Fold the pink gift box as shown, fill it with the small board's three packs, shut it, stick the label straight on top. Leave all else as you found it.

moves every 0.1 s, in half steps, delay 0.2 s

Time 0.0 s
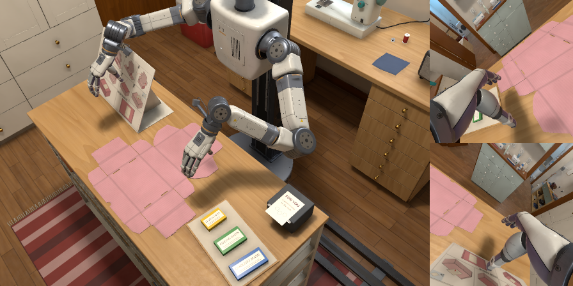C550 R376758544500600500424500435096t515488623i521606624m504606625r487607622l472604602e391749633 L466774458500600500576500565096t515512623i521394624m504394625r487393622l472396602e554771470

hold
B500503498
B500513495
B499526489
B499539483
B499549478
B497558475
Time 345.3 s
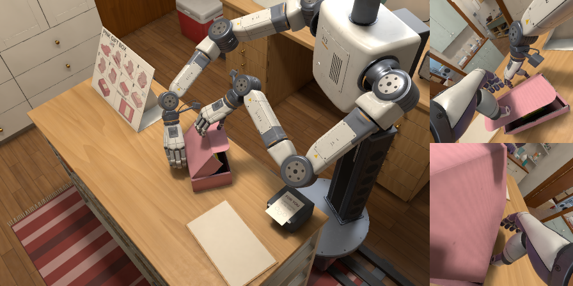C550 R448799485501600495514495401080t515499624i521594625m504595626r487595622l473592608e493719562 L478761484486599497597515521046t515484624i521423625m504423625r488422622l472420610e546743420

L494540499
Ri500501500 L487538496
L485538497498500502500e506506497
Rt502500500 L487534496499500506500t500498500e507506495
L500532498497500517500e517514491
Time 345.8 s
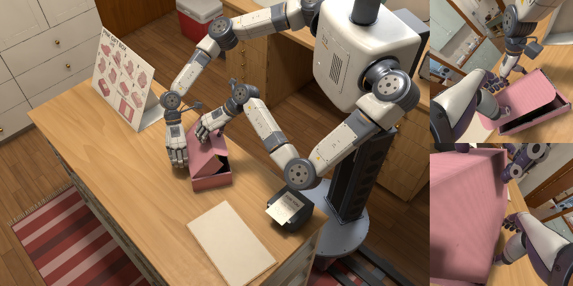C550 R449799485501600495514495401080t514499624i521594625m504595626r487595622l473592608e493718564 L477770484486599497597515521048t515485624i521423625m504423625r488422622l472420610e549746420

L515532501495500527500
Rt502500500 L523532504492500534500t500496500
L523536504492500534500t500495500
L521536504492500534500
L519538502492500534500t500495500
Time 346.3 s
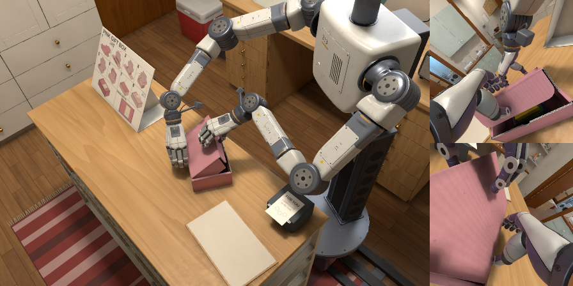C550 R449799485501600495514495401080t514499624i521594625m504595626r487595622l473592608e493719564 L478777484468594493592533520048t515486624i521423625m504423625r488422622l472420610e554750418

Rt503500500 L517540503492500534500e530522498
L517536503494500532500t501498500i500498500m500498500r500498500l500498500e525518501
Ri501500500 L513526504497500515500t501499501
L511516502502500498500t501502501i500496501m500495501r500496500l500496500
L506506501504500481500t501503501i500497501
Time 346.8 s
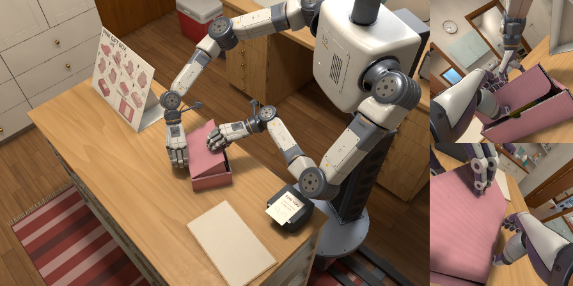C550 R449799485501600495514495401080t515500624i521594625m504595626r487595622l473592608e493719564 L483785485444582488580557517048t515484624i521421625m504421625r488421622l472419610e562756417

L504502501507500472500i500497500m500497500
L502500502508500468500t500502500
L504504501508500466500t500504499i500498499m500498499r500497500l500498500
L506510501506500466500i500499500m500499500r500497499e485490505
Rt502500501 L509514502506500466500t500504499i500498500m500499500r500497499l500498500e487492505
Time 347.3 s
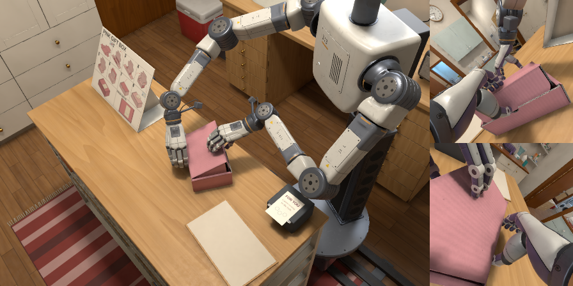C550 R449799485501600495514495401080t515499624i521594625m504595626r487595622l473592608e493719564 L485787485461592492590540519057t515487625i521415625m504415625r488418622l472415610e562756418

L511524502507500472500r500498500e493498505
L511532502504500479500
L508536500502500487500i500501500
Rt500503501i499497501m500499500 L506532501m500504500
Rt499509501i499495501m500498500 L504522501
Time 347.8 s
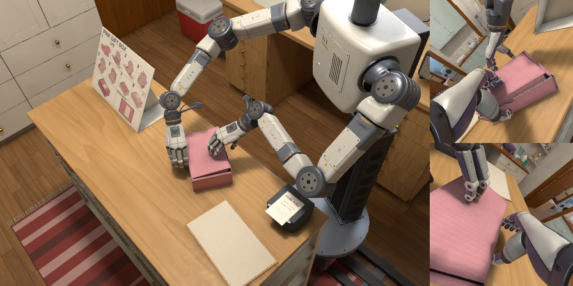C550 R449799485501600495514495401081t516499625i522594625m504595626r487595622l473592608e493719564 L487792486482598496596519520065t515492624i521413625m504411625r488414622l472412610e560755419

Rt500514501i499492501m500496500 Li500501500m500505500
Ri500494500 Lm500505501
Rt500507500 L500506500502500498500m500506501
Rt500500499i500501500 Lm501507501
Rt500496499i500504500m500501500
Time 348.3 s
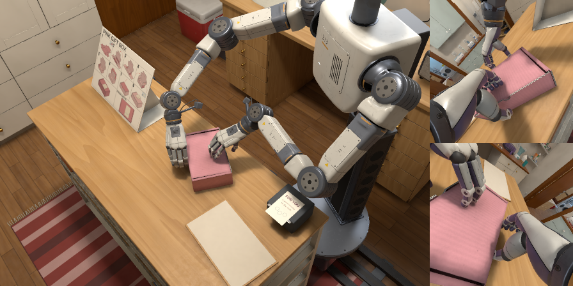C550 R449799485501600495514495401063t515511626i521587626m504591626r487595622l473592608e493719564 L488794486482598496596518520064t515492624i521414625m504412625r488414622l472412610e561756419

Rt500493500i500505500m500502500 Lm501507500
Rt500493500
R496500501t500494499i500503499 Lm500507500
Lm500508500
Rt500495499i500503499m500502499l499503499
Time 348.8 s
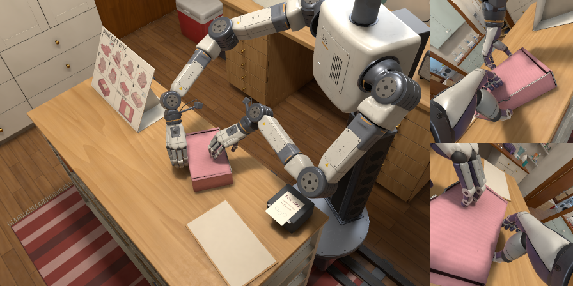C550 R449799485501600495514495401071t515506625i521591626m504592626r487595622l473593608e493719564 L488794486482598496596519520063t515492624i521415625m504413625r488414622l472412610e561756419

Rt500496500m500502500
Lm501508500
Lm501509500
R492492500 L506494501
R478472500 L513470504
R471446508 L516440499t500494500i500511500m500507499r500511500l501510500e488486492
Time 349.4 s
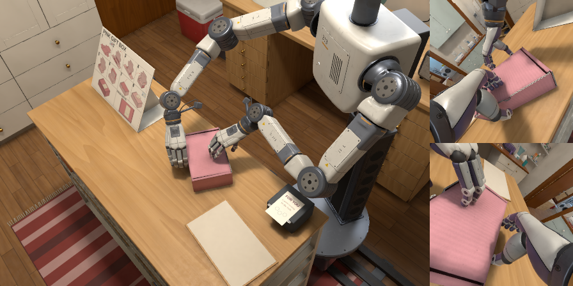C550 R449799485501600495514495401080t515500625i521594625m504595626r487595622l472595607e493719564 L488794486482598496596519520063t515492624i521415625m504413625r488414622l472412610e561756419

R479422520 L517418491m499505500e483478485
R499416539502502500500t500511500i500487501m500488500r500489500l500490502 L516408479t500495500i500505500r500505500l500507499e483476477
R521426555506504501500l500489502 L514406469t500496500i500503500r500503500e485474472
R538442570510506500500t500510500i500489500m500488500r500489500l500489501 L511408463t500496500e486472470
R547454576510510500500t500509500i500490500m500488500r500488500l500487500 L509416462t500496500e486472472
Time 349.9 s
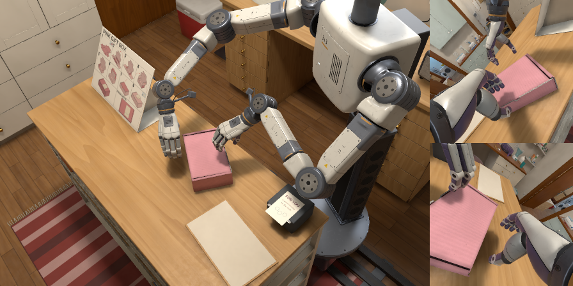C550 R444785488500600495513495401074t515502625i521591626m504592626r487592622l472592608e492711568 L491780484483598497596517521047t515487624i521424625m504425625r488423622l473423610e558753416

R552462578512510500500t500509500i500488500m500487500r500488500l500487500 L508428466t500498500m500501500e488474478
R551464576512510500500t500509500i500487500m500487500r500488500l500487500 L507442472t500494500i500503500m500502500
R543468567510508500500t500510500i500492500m500494500r500494500l500495500 L504460481t500498500i500501500m500501500
R535476554508506498500t500511499i500494499m500494499r500494500l500496500 L502482491i500499500m500499500
R523484534506504499500t501503499i500496499m500497499r500496500
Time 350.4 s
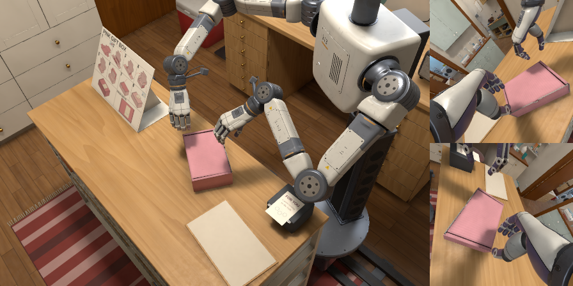C550 R456773507499600504506504400037t515518625i521570626m504570626r487571622l472571609e497697591 L494760476483598497596517520039t515481624i521427625m504427625r488425622l472423609e555747410

R509494515t501506498i500494498m500495499
Rt500501500i500499500m501500500
Rt500506499i500499500m500499500
R500500500t501510498i500496499m500499499
Rt500499500i500501500m500500501
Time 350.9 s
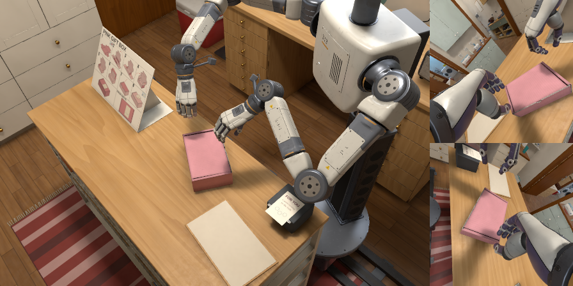C550 R461769515499600508503508400019t515529623i521562624m504563625r487565622l472567609e501693598 L494758475483599497596517520039t515480624i521426625m504426625r488425622l472423609e555746409

Rt500501500i500499500m500499500
R502500500t499495502i500504501m500501501 L500500502
R502498500m500501500
hold
hold
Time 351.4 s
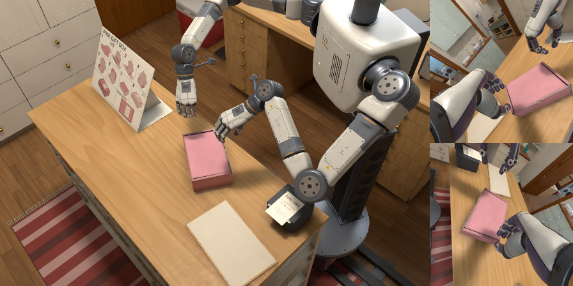C550 R461769515500600508503508400016t515532623i521561625m504563625r487565622l472567609e501693598 L494758475483599496596517520039t515480624i521426625m504426625r488425622l472423609e555746409

hold
B500500497
B500500489
B499501477
B499502465
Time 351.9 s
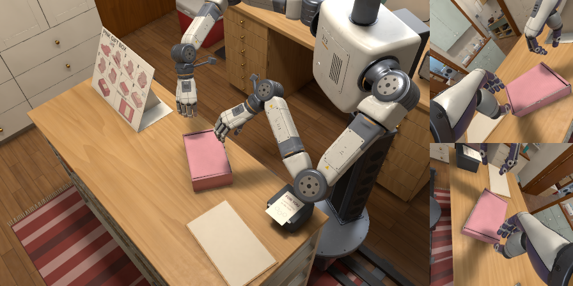C550 R461769516500600508502508400020t515529624i521564625m504564625r487565622l472567609e502693599 L494758475483599497596517520039t515480624i521426625m504426625r488425622l472423609e555746409

B499502453
B499502443
B499503435
B499503428
B498503423
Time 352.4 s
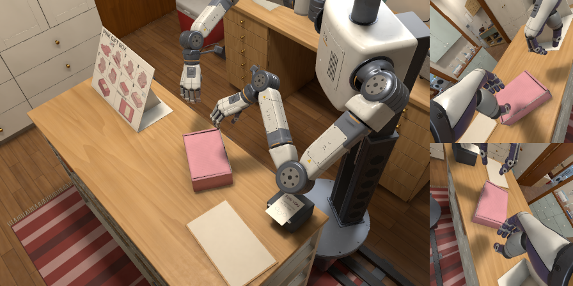C550 R465769538501600508487508401020t515529624i521564625m504564625r487565622l472567609e516693612 L492758493483599499598517505039t515480624i521426625m504426625r488425622l472423609e543746417

B497503419
R502500502 L502498502 B497503418
B498503420
B498502423
B497502427
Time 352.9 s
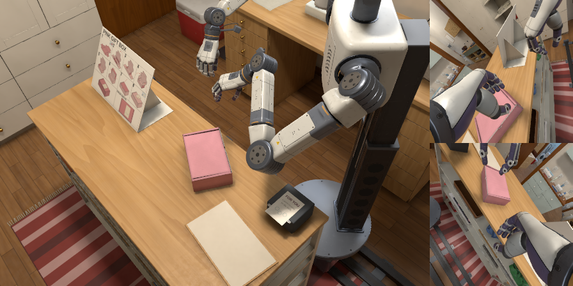C550 R482769575503600508460508409020t515529624i521564625m504564625r487565622l472567609e551693631 L495758525483599504596517477039t515480624i521426625m504426625r488425622l472423609e523746437

B498502434
B498501442
B498500452
B498501462
B499501474
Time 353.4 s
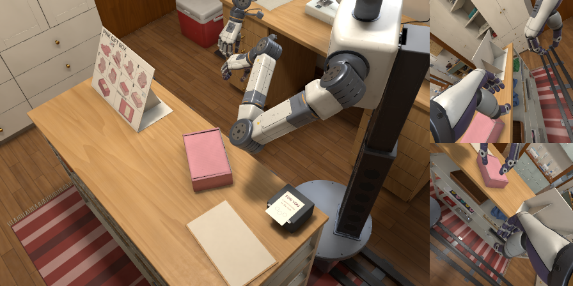C550 R504769603505600507439508421020t515529624i521564625m504564625r487565622l472567609e586693641 L504758550485599508588517455039t515480624i521426625m504426625r488425622l472423609e510746460

B500500487
hold
hold
hold
hold
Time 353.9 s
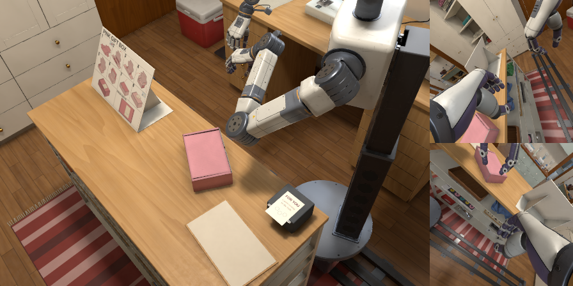C550 R511769609505600506434508425020t515529624i521564625m504564625r487565622l472567609e597693642 L507758557485599509584517449039t515480624i521426625m504426625r488425622l472423609e507746468

hold
L500500500
L498502500500502500500
L494504503502504500500
L491506504502506502500
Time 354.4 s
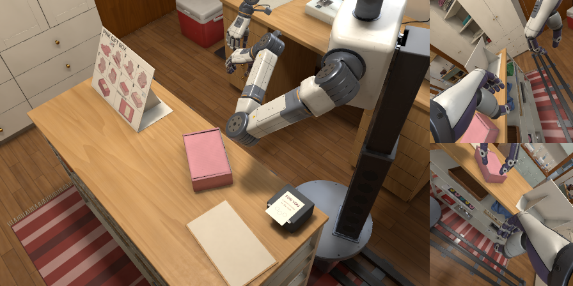C550 R511769609506600506434508425020t515529624i521564625m504564625r487565622l472567609e597693642 L507758557485599509584517449039t515480624i521426625m504426625r488425622l472423609e507746467

L489508504502506502500
L487512507505508503500
L483514507507512503500
L479516508507514503500
L477516506507516503500
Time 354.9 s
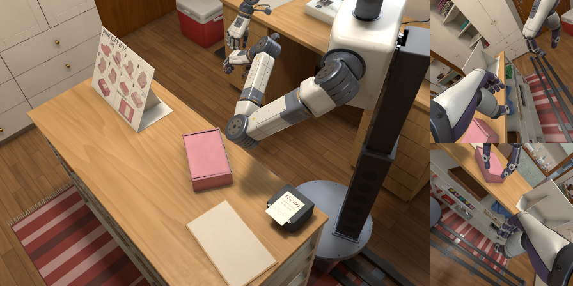C550 R511769609506600506434508425020t515529624i521564625m504564625r487565622l472567609e597693642 L505760558484598512581520445039t515480624i521426625m504426625r488425622l472423609e507746465

L477518506509518504500
L474520505509520506500
L472520503512522508500
L472518501512522508500
L471518497514524510500e506500446
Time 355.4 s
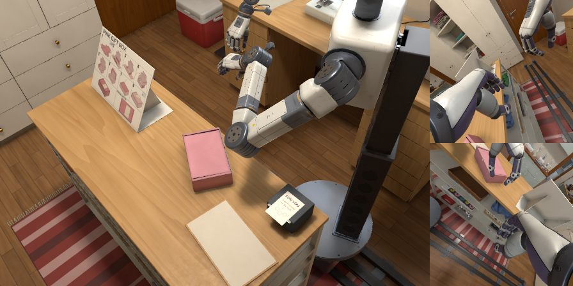C550 R511769609505600506434508425020t515529624i521564625m504564625r487565622l472567609e597693642 L499764560483596521571527435039t515480624i521426625m504426625r488425622l472423609e506746456

L470518493514524511500e507500444
L469518488514526511500e509496439
L470514483515528513500
L473512477517528515500
L476510470518528517500
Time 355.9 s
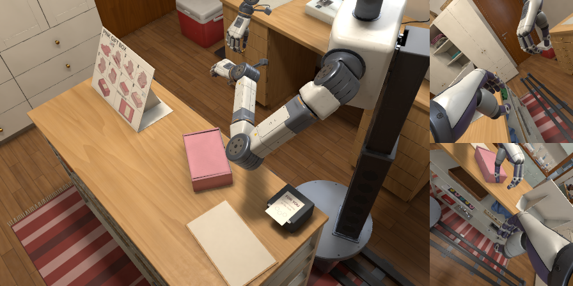C550 R511769609505600506434508425020t515529624i521564625m504564625r487565622l472567609e597693642 L491768560481591536552540425039t515480624i521426625m504426625r488425622l472423609e507745442

L483510465518530517500
L488508458518530517500
L494504450518532517500
L499500441518532517500
L497500429518532519500
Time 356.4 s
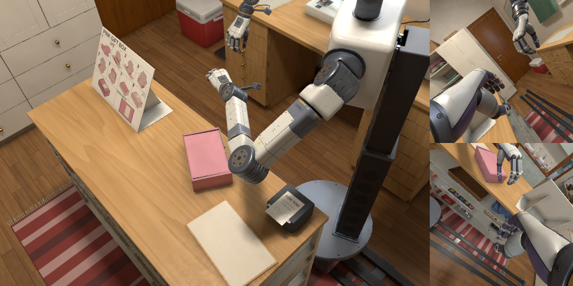C550 R511769609506600506434508425020t515529624i521564625m504564625r487565622l472567609e597693642 L487770551479582554525558422039t515480624i521426625m504426625r488425622l472423609e509740426

L489504410515530524500
L477504390512528528500e522444424
L469504370506524533500e524430422
L467502351503524536500
L473498338499524535500
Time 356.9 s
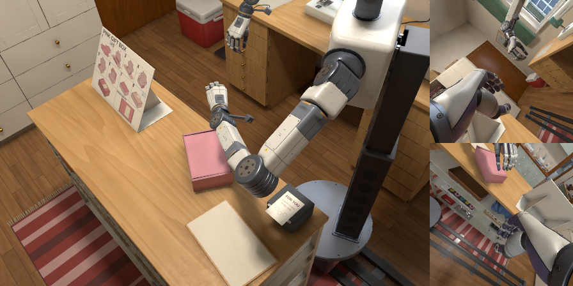C550 R511769609505600506434508425020t515529624i521564625m504564625r487565622l472567609e597693642 L483770530479570568492568427039t515480624i521426625m504426625r488425622l472423609e513729408

L482492332496524533500
L493484328496524531500e543416439
L506478328497524527500e548414444
L515468332496524523500
L526464336496524519500
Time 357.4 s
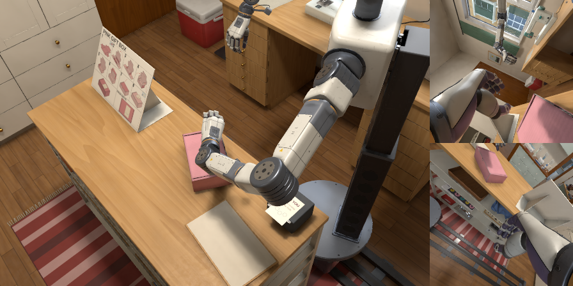C550 R511769609506600506434508425020t515529624i521564625m504564625r487565622l472567609e597693642 L479768489473563572459560432039t515480624i521426625m504426625r488425622l472423609e523709390

L537458340495524517500
L546456349496522513500
L559458360495522505500
L571466372489526496500e552452482
L586480386482532483500e542464488
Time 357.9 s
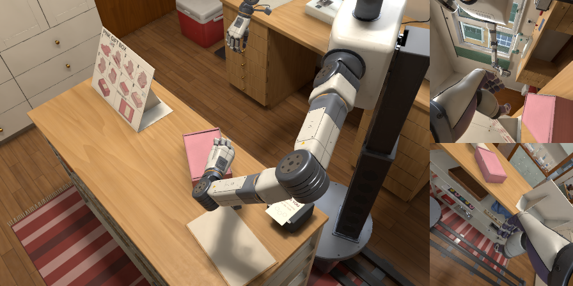C550 R511769609505600506434508425020t515529624i521564625m504564625r487565622l472567609e597693642 L488758449478562575438550440039t515480624i521426625m504426625r488425622l472423609e537690379

L593496399474534472500
L592508415469532463500
L578512430467528464500
L566512440467526466500e504496499
L553510449468522470500
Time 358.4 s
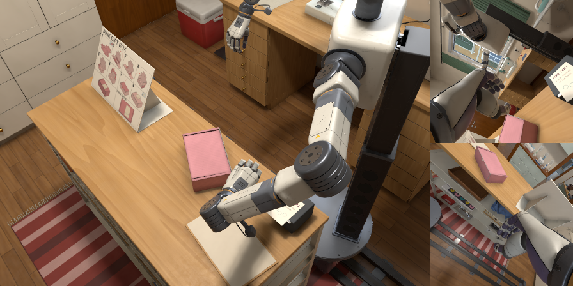C550 R511769609505600506434508425020t515529624i521564625m504564625r487565622l472567609e597693642 L510755422509576564433553448039t515480624i521426625m504426625r488425622l472423609e547679377

L543508457471518475500
L536506463475514478500
L525502473482510483500
L518500478488508488500
L510500488491506494500
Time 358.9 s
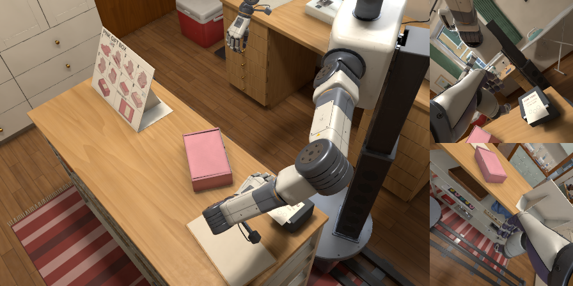C550 R511769609506600506434508425020t515529624i521564625m504564625r487565622l472567609e597693642 L524757409536583542437555445039t515480624i521426625m504426625r488425622l472423609e547678377

hold
hold
L500502500
hold
hold
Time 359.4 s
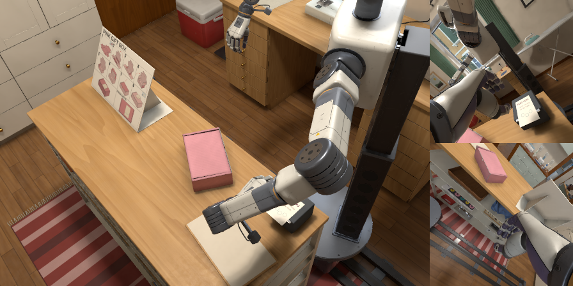C550 R511769609506600506434508425020t515529624i521564625m504564625r487565622l472567609e597693642 L526757407541584536437554444039t515480624i521426625m504426625r488425622l472423609e547677377

L500524498504500497500
L498550498507500493500
L496576499508500490500
L493588497508500490500
L495590495508500490500
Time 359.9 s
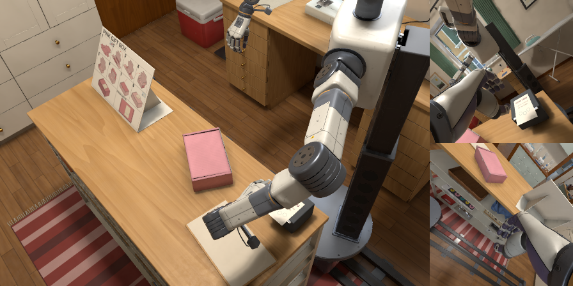C550 R511769609505600506434508425020t515529624i521564625m504564625r487565622l472567609e597693642 L525763407543582538439558446039t515480624i521426625m504426625r488425622l472423609e544681377

L497586496508500490500
L498570498507500493500
L498552498505500495500
L498528498
L500510500
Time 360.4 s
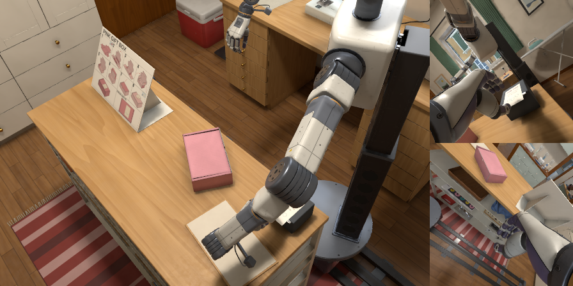C550 R511769609506600506434508425020t515529624i521564625m504564625r487565622l472567609e597693642 L525784406550575544444567450039t515480624i521426625m504426625r488425622l472423609e532700382

hold
hold
hold
L505514505
L512526512
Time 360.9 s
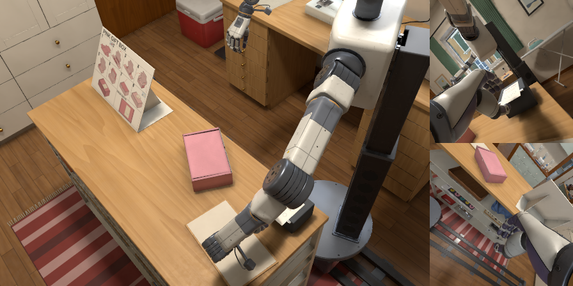C550 R511769609505600506434508425020t515529624i521564625m504564625r487565622l472567609e597693642 L525786406550574545445567451039t515480624i521426625m504426625r488425622l472423609e531703384

L519534517
L520530519
L520524519
L518516517
L512508512
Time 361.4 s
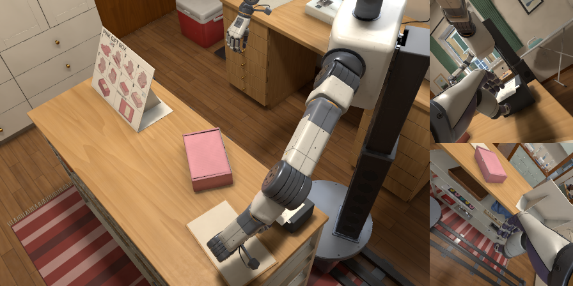C550 R511769609506600506434508425020t515529624i521564625m504564625r487565622l472567609e597693642 L528792410550574545445567451039t515480624i521426625m504426625r488425622l472423609e530706385

L505502505
hold
Lt500496500i500505500m500505500r500506500l500505500
hold
Lt500496500i500505500m500505500r500506500l500505500
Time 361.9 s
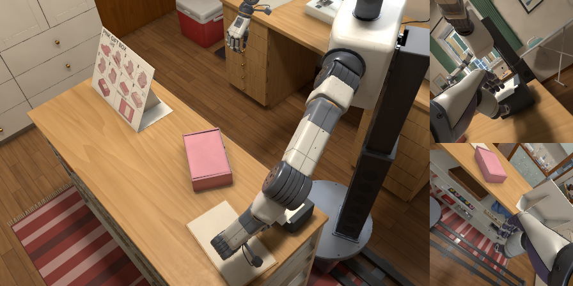C550 R511769609506600506434508425020t515529624i521564625m504564625r487565622l472567609e597693642 L530794411550574545445567451039t515480624i521426625m504426625r488425622l472423609e530706385

Lt499497500i500505500m500505500r500506500l500505500
Lt499497500i500504500m500505500r500506500l500505500
Lt500497500i500505500m500505500r500506500l500505500
Lt500496500i500505500m500505500r500506500l500505500
Lt500496500i500505500m500505500r500506500l500505500
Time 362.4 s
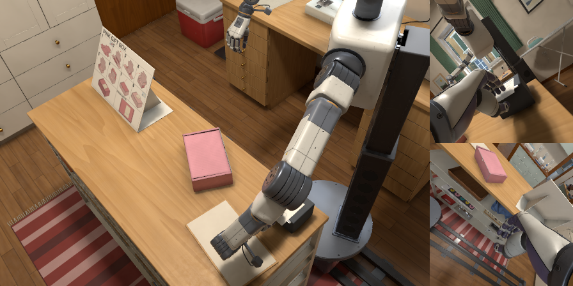C550 R511769609506600506434508425020t515529624i521564625m504564625r487565622l472567609e597693642 L530794411550574545445567451025t515475624i521434625m504435625r488436622l472432609e530706385

Lt500496500i500505500m500505500r500506500l500505500
Lt500496500i500505500m500505500r500506500l500505500
Lt500496500i500505500m500506500r500506500l500505500
Lt500496500i500505500m500506500l500505500
Lt500495500i500505500m500500499l501505500
